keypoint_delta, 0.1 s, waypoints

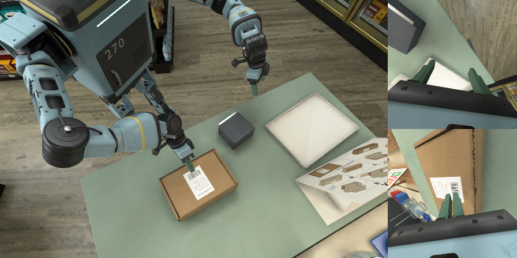R -66 805 261, 31 82 -48, -44 57 69, 6. L 231 765 613, 23 97 -11, 45 -1 89, 80. Base. Camera 1703, -6 88 47, 100 7 0

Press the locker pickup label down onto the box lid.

R499491501502497497498503503 L500501501501500498499499499 B500500500
